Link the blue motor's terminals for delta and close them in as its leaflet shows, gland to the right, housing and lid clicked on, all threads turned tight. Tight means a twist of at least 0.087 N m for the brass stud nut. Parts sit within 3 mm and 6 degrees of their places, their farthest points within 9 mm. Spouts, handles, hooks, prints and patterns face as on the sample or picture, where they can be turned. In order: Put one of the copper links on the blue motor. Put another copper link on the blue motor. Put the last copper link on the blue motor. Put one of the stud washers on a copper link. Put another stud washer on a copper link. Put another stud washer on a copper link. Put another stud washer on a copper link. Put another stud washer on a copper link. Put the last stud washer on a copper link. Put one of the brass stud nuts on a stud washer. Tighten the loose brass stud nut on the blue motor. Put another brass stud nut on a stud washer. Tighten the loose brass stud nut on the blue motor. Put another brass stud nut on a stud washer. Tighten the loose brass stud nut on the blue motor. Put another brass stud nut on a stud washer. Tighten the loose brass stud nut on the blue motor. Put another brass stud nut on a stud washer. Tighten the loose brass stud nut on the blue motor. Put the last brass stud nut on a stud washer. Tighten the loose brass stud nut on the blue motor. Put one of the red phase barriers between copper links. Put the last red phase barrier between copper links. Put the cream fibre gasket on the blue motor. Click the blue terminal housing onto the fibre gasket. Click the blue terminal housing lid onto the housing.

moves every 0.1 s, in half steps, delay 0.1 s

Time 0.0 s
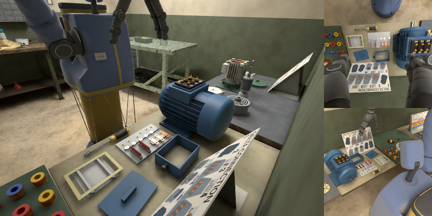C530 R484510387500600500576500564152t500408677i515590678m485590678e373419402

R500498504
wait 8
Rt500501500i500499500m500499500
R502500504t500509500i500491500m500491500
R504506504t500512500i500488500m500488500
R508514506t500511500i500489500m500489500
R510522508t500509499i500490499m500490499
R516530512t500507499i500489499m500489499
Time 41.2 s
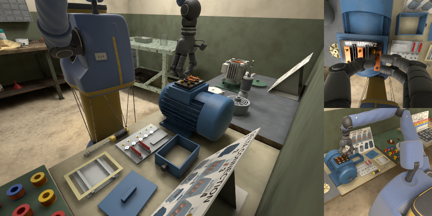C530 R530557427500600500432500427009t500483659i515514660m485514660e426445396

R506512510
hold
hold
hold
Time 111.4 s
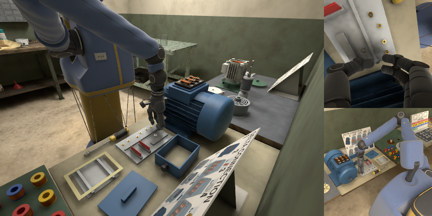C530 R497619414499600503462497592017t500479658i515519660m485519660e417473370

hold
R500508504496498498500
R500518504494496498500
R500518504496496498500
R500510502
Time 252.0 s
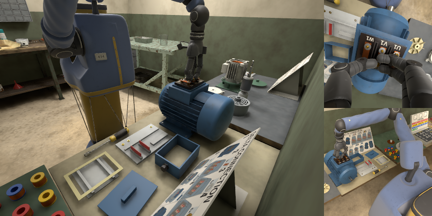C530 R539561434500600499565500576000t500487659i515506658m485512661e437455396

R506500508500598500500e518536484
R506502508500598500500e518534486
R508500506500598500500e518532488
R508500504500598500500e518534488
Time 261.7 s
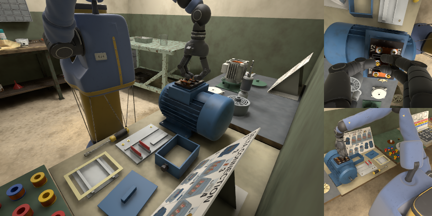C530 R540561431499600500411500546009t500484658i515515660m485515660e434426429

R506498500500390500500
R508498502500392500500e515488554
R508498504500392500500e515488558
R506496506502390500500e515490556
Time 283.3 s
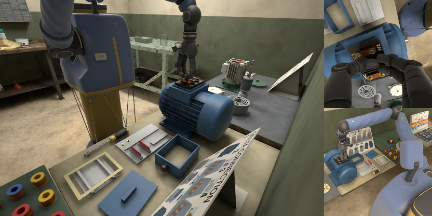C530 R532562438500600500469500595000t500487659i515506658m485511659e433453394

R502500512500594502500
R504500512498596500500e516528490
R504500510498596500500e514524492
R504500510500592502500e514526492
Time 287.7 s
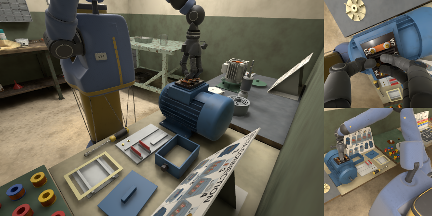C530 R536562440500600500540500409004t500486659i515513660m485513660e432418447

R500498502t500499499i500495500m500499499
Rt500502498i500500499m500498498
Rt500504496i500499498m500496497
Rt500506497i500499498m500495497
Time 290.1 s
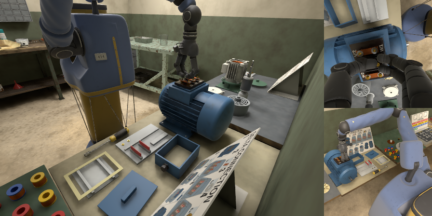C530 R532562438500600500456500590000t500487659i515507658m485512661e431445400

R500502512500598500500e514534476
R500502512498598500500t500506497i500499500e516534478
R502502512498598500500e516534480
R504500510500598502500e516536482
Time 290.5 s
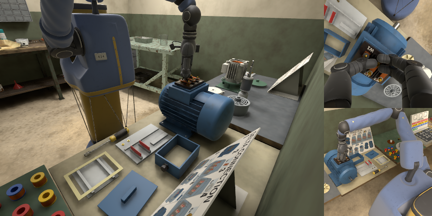C530 R532562439500600499535500594000t500487659i515506658m485512661e434453395

R504500510500596502500e516534484
R506502508500598500500e516532486
R506502508500598500500e516532486
R506500508500596500500e516532488
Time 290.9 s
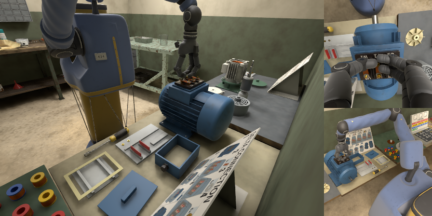C530 R533562440500600500584500554000t500487659i515506658m485512661e436457392

R506500506500584500500e510510500
R506500504500568500500t500505497e500480518
R504500504500544500500t500502499m500497499e496468524
R502498504500520500500t500499500m500501500e496476518
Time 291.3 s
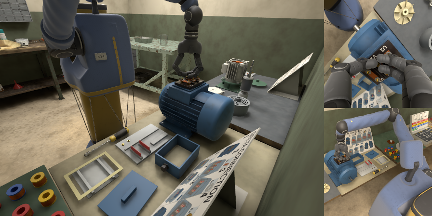C530 R534562441500600500600500495000t500487659i515506658m485512661e437458393

R500496504500492500500t500498500i500502500m500502500e492470520
R498494504500464500500t500496500i500504500m500503500e490468522
R496492504500436500500t500496500i500506500m500504500
R494496502500414500500t500498500i500506501m500502500e488472516
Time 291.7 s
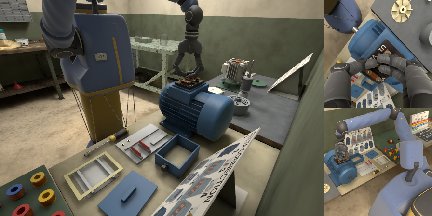C530 R534561441500600500600500504004t500485659i515508658m485514661e435450399

R494496500500406498500i500505502
R494496498500408500500i500504502
R494498498500410500500m500499499
R496500498500408500500
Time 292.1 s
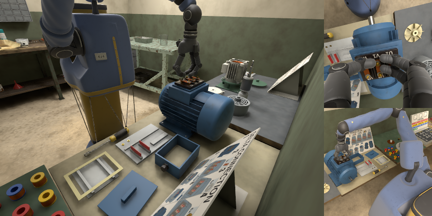C530 R532561441500600500581500559009t500483659i515513660m485516661e433445401

R498496498500404500500
R498496498502402500500
R498498496502400500500e492474524
R498498494500400500500
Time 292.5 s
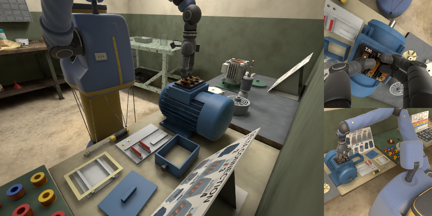C530 R532561440500600500522500598009t500483659i515515660m485515660e431440405

R502498496500398498500
R504498498500396498500e497472536
R504498496500396500500
R504496498500398500500
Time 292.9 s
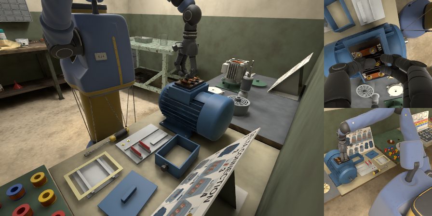C530 R532561438500600500449500586009t500483659i515515660m485515660e429433413

R506496498500398498500e501474542
R506498498500396498500
R506496502500396500500
R508498502500396500500e509480548
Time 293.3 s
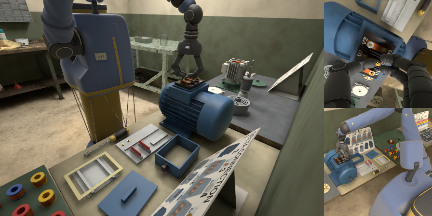C530 R533561437500600500403500525009t500483659i515515660m485515660e429427422

R508498504500394500500e507478552
R506496506500392498500e507480554
R506496506502390498500
R506498506502390500500
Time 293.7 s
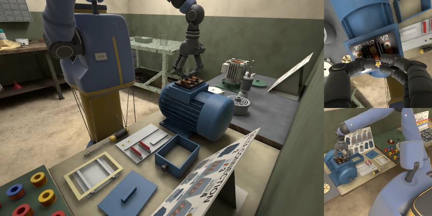C530 R535561437500600500414500449009t500483659i515515660m485515660e430422434

R504498508500392500500e513486558
R502498510500392498500e513486562
R502498510500390498500
R500500508500398500500
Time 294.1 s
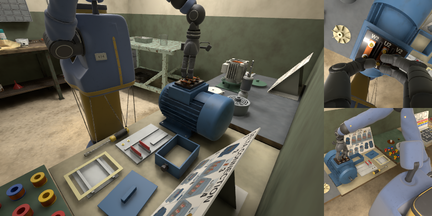C530 R535561439500600500488500401009t500483659i515515660m485515660e432417450

R498502506500418500500e508502510
R498502506502446500500t500506499i500495500m500495500e502508474
Re499510466
R500500502500498500500t500505500i500495500m500495500e502510472
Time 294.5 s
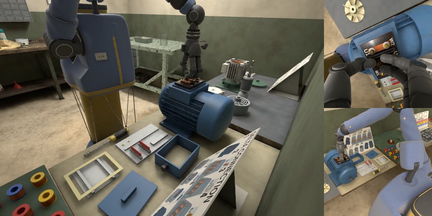C530 R535562440500600500538500408007t500484659i515514660m485514660e433417451

R500498502t500499500i500495500m500499500e502506484
Rt500501498i500500499e504504494
Rt500503497i500499499m500497498
Rt500505497i500498498m500495497
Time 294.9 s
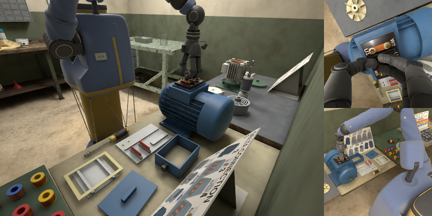C530 R535562440500600500539500408001t500487659i515509660m485512661e433418448

R500498502500506500500e504506486
R500498502500526500500t500505497m500494497e499516452
R502498500500552500500t500505497e497530414
R500498496500578500500e499536408
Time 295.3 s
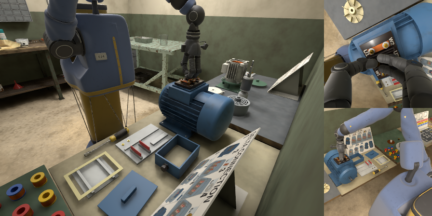C530 R536562439500600500521500402000t500488658i515507658m485513661e432421439

R500498496498596500500i500499500
R498498496498604500500
R496498496500608500500
R494500496500610502500
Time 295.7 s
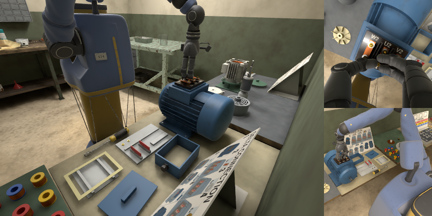C530 R535562438501600500457500410000t500487658i515506658m485512661e431425428

R494500498500608502500
R492500500498606500500e503530456
R492500502498602500500e503528460
R492500502500602502500e505532458
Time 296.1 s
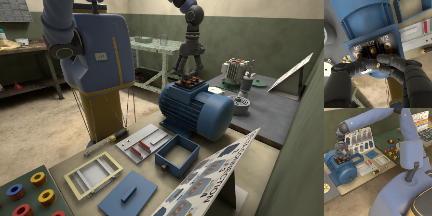C530 R534562437501600500403501477000t500487658i515506658m485512661e430433414

R492500504500602502500e505534458
R492500506500602502500e505536460
R492500508500602500500e505536464
R492500510498602500500
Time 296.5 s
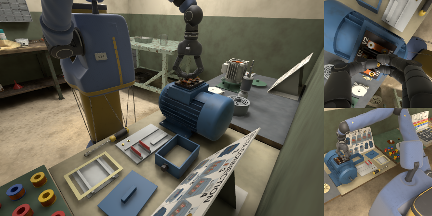C530 R533562437500600500414500551000t500487658i515506658m485512661e430440405

R494500510498600502500
R494500510500594502500e512532474
R496500512500590500500t500506497m500493496e506516486
R498500512500586500500e508516488
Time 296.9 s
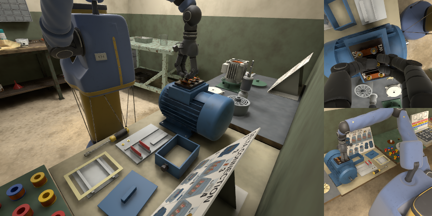C530 R532562438500600500461500592000t500487658i515506658m485512661e431445401

R498500512500590500500e512526482
R500500512500594502500e514534478
R502500512500598502500e516536480
R502500512500598500500e516534482
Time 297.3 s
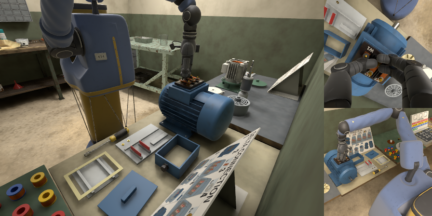C530 R532562439500600500537500593000t500487659i515506658m485512661e433451396

R504500512500598500500e516534482
R506500510500596500500e518534484
R506500510500598500500e518534486
R506502508500598500500e518532488
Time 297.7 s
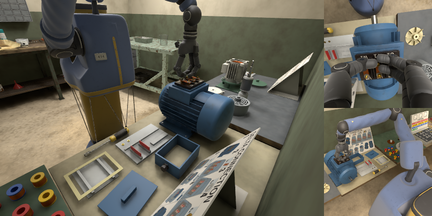C530 R533562440500600500585500552000t500487659i515506658m485512661e435455393

R506502506500590500500e514520494
R506500506500572500500e504492510
R504500504500552500500t500503498m500496498e498472522
R502498504500530500500t500501500m500499500e496474520
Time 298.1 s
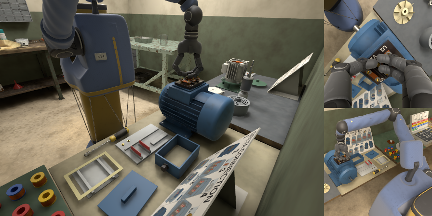C530 R534562441500600500600500494000t500487659i515506658m485512661e437458393

R500496504500504500500t500499500i500501500m500501500
R500496504500474500500t500497500i500503500m500503500e496484512
R498494502500446500500t500495500i500505500m500504500
R494494502500422500500i500505500m500503500
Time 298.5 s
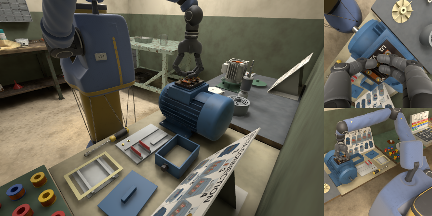C530 R534561441500600500600500506004t500485659i515508658m485515661e435451397

R494496502500406500500t500498500i500506501m500501500e488472518
R494496500500402500500
R494496500500402500500i500503502e488470522
R496498498500400500500i500502501m500499499
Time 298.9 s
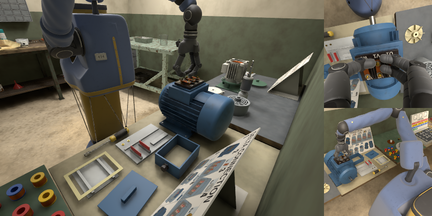C530 R532561441500600500572500570009t500483659i515514659m485516661e432444402

R496498496500400500500e488470524
R498498496502400500500
R498496496502400500500e490470526
R500498496500400498500
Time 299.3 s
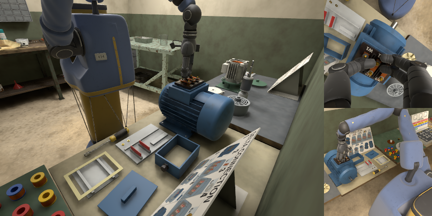C530 R532561439500600500506500600010t500483659i515515660m485515660e430438408

R500498496500398498500e495470534
R502498496500398500500
R504496496500396500500e501472540
R506496498500396500500
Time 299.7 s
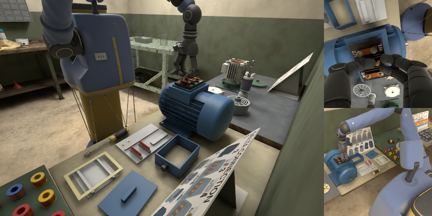C530 R532561438500600500442500582010t500483659i515515660m485515660e429432414

R506498498500396498500e503476542
R506498500500396498500
R506496500500396500500e505478548
R508496502500396500500
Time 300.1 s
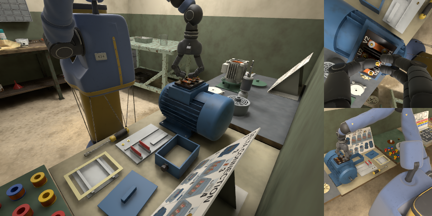C530 R533561437500600500400500508010t500483659i515515660m485515660e429425426

R508498504500394500500e509480550
R506498504502392500500e509480554
R506496506502390498500
R506498508500390498500
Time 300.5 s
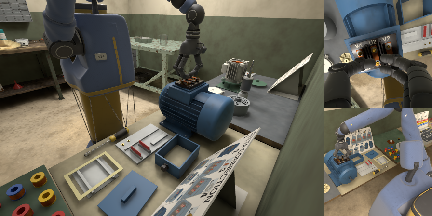C530 R535561437500600500419500442010t500483659i515515660m485515660e431421435

R504498508500392500500
R504498510500390500500e513488560
R502498510500390500500e513490560
R500500510500396500500
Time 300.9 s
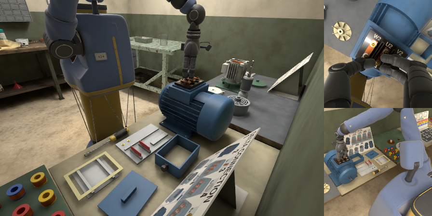C530 R536561439500600500486500401010t500483659i515515660m485515660e432418448

R498502508502416500500e506500514
R498502504502442500500t500505500i500495500m500495500e502506480
Re499508466
Rt500505500m500495500e500508470
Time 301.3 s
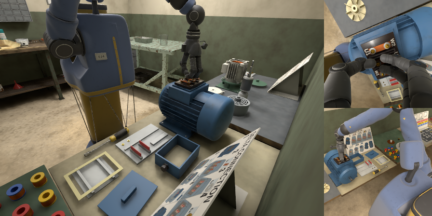C530 R535562440500600500540500408006t500485659i515513660m485513660e433417453

Rt500501500i500495500m500495500
R500498504t500501499i500500499m500499499
R500498504500502500500t500503498i500499499m500497498
Rt500505496i500498498m500495496
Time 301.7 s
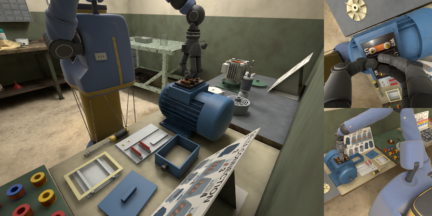C530 R535562440500600500540500408001t500487659i515509659m485512661e433418450

R500498502500506500500t500507495i500496497m500492495
R500500502498526500500t500514491i500490495m500487492e501514456
R502500500498550500500t500520485i500486491m500481487e497528416
R502500496500574500500i500489493m500479487e497534408
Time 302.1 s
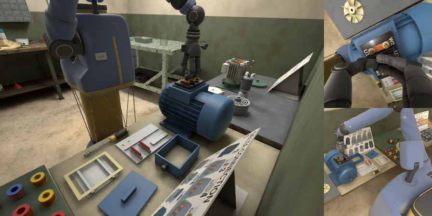C530 R535562440500600500527500404000t500488658i515503656m485513661e432418446

R500500494500592500500t500521484i500490494m500477486
R498500494500602500500i500491495
R496500494500606500500m500476486
R494500496500608500500t500522484
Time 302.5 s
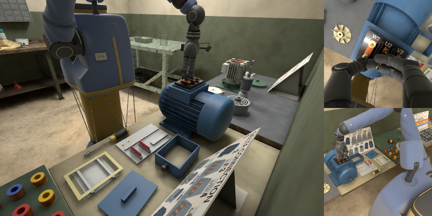C530 R536562438500600500461500408000t500489658i515500655m485513661e431424430

R492500496498608500500e503530448
R492500498498608502500e503530454
R490502500500610502500e503534452
R490502502500606500500t500522484i500490494m500475485
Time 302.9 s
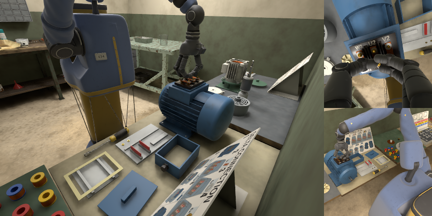C530 R535561437500600500406500465000t500489659i515500656m485513661e431430418

R488502504500602500500
R488502506500602502500
R490502508500604502500e507534462
R490502510498602502500e508532468
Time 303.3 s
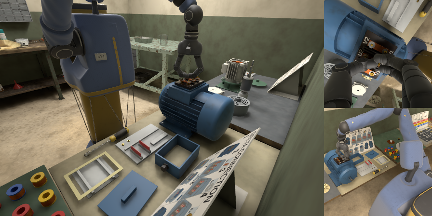C530 R533561437500600500408500540000t500488659i515499656m485513662e430437408

R492502512498604502500e510534468
R494504512500602500500e510536468
R494504512500590500500
R496504512500580502500t500523483i500491493m500475483e510520486
